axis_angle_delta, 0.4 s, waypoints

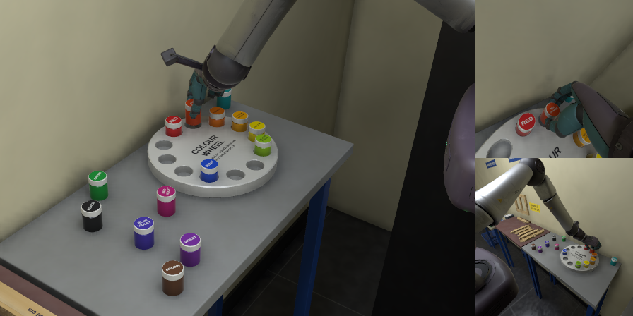R 668 -170 933, 29 -6 -96, 39 -90 18, 28, tips 15 26 124, 24 69 125, 7 68 125, -10 42 56, -22 42 51. Camera 165 907 1612, 29 -78 -56, -92 -38 5

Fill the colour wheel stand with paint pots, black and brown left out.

position: 0.0 0.1 -0.2; rotation: 0.79 -0.37 0.50 1.4; gripper: 1.3; thumb: 0.1 1.4 -0.4; index: -0.1 -0.7 -0.2; middle: 0.0 -0.6 -0.2; ring: 0.0 -0.1 0.1; little: 0.0 0.0 0.0
